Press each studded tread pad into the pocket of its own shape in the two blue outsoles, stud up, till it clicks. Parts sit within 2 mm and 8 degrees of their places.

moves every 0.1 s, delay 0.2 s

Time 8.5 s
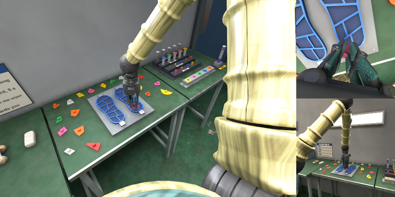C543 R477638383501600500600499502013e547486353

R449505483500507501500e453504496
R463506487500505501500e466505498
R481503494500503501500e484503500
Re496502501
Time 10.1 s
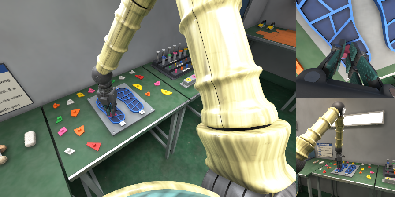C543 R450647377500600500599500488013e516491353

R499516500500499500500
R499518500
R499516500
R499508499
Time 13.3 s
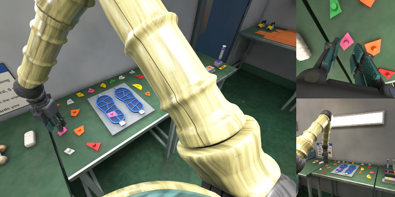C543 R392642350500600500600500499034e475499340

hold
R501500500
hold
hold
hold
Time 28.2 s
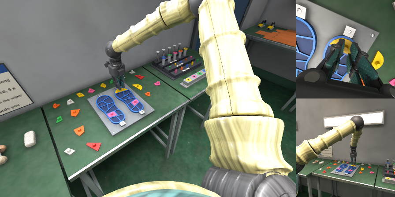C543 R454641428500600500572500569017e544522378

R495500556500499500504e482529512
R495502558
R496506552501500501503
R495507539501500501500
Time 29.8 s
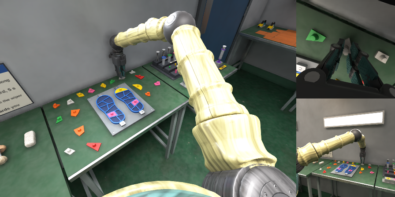C543 R451650468500600499572501570017e527547386

Re500501501
hold
hold
hold
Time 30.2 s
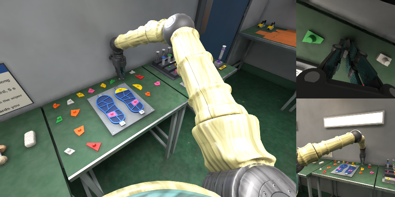C543 R451652468500600500572500570009e526548387

hold
R500491498
R501475496
R505465488500504500500
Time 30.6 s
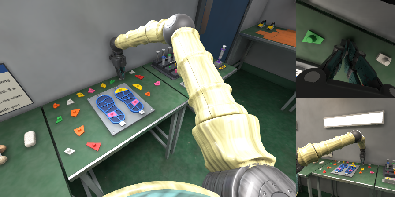C543 R451652468500600500572500570007e527548387

R510468473499510500500
R515478459499517499500e531461488
R520487448499523499500e534459486
R523494442499526499500e532459483
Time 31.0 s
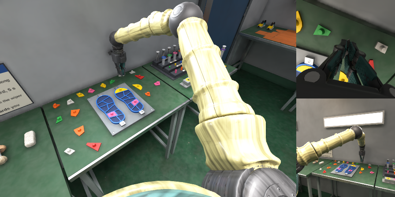C543 R453641462499600500576500564007e532537384

R523497439499526499500e527461481
R523501439499526499500e522463480
R523504439499527499500e517464479
R520506446499524499500e510470481
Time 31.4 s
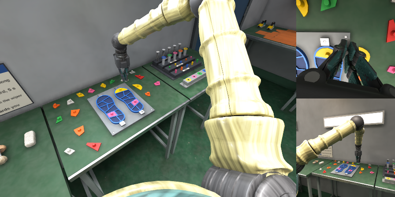C543 R462637439500600501594500534007e546519377

R516506459499518499500
R510505474499512500500
R504503488
hold
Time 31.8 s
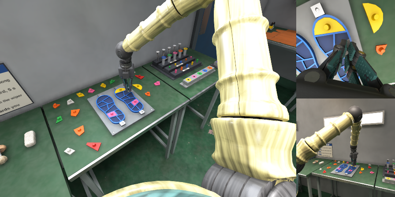C543 R470639417500600501600500501007e551506369

hold
hold
hold
R500509500
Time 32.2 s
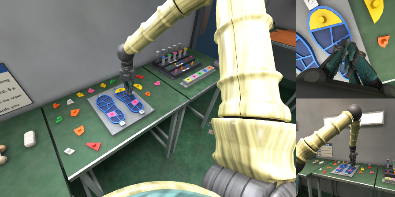C543 R472640413500600500600500496007e551505368

R500518501
R500517501500499499500
R500510500500498500500
R500506499500501500500e500505504
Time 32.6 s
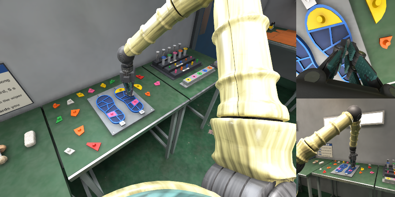C543 R471644414500600500600500496007e549506369

R500507499500504500500
R499512500500502500500
R499515500500499500500
R499516500
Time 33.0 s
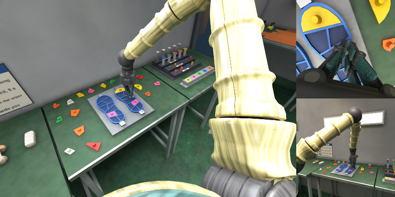C543 R472648414500600500600500495007e548508371

R499515500
R500507500
R499500500
R499498500
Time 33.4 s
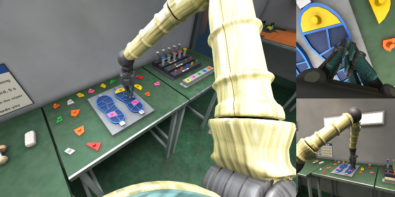C543 R471648415500600500600500495007e547509372

hold
hold
R499498500500499500510
R499498500500499500509
hold
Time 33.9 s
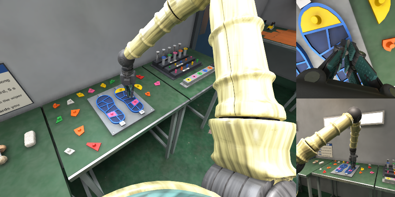C543 R472647414500600500600500495007e548508370

hold
R500494499
R499483499e509494495
R502479507500500500506
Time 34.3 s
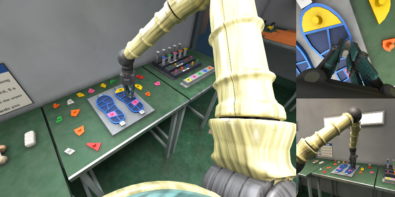C543 R472647414500600500600500496016e548508370

R509485523500499500500
R514494540500499500509
R519500553500498500500e514523513
R518503552500498500503
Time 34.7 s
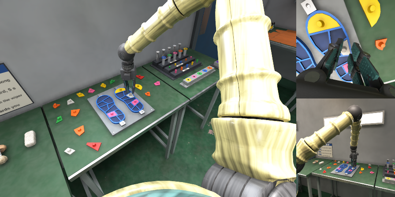C543 R473640419500600500600500496022e552507370

R515505540
R509504525
R503501510
hold
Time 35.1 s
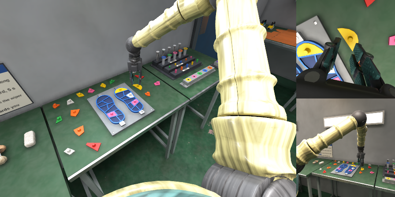C543 R481641438500600499600500498033e556516374

hold
R500512500500500500484
R501523501e498513507
R501525501
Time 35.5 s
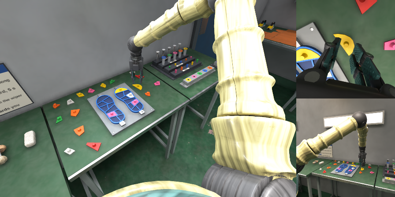C543 R482642441500600500600500498033e556517375

R500520500
R499511499
R499505499501500500483
hold
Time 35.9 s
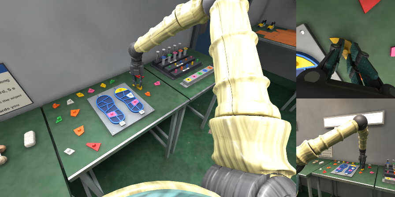C543 R482651442500600499600500498017e554522378

hold
hold
R500499499
R499485498
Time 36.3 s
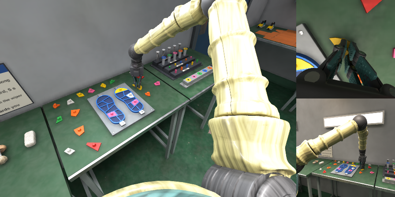C543 R482652442500600500600500498008e554522378

R495469496500498500500e507487493
R484464489500488500500
R473472481500477500500
R462484475500468500500
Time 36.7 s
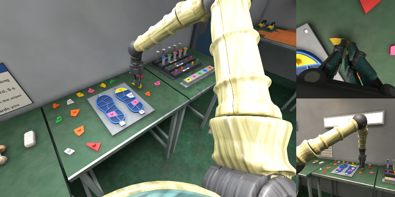C543 R481646441500600500600500499007e555519376

R455492471499462500500e485502503
R454496468499459500500e483507505
R453498468500458501500e481507505
R453500468500459501500e478508505
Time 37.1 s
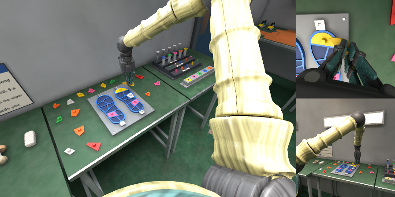C543 R467638431500600500591500542007e551517375

R452501468500459501500e475509505
R453504468500459501500e473511505
R455505469500460501500e472512505
R463506474500467500500e476511504
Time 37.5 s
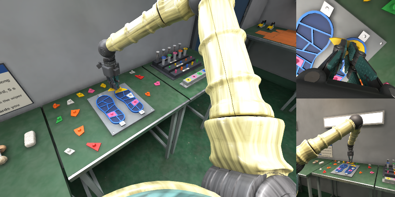C543 R446638418500600500549500587007e541520377

R473506482500476500500
R486503491499488501500
R496501497499496501500
hold
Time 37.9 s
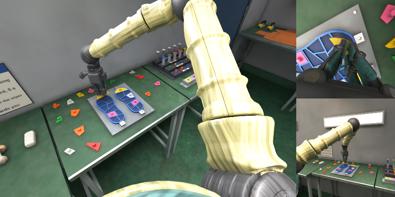C543 R430640407501600501502499600007e531524379

hold
hold
hold
hold
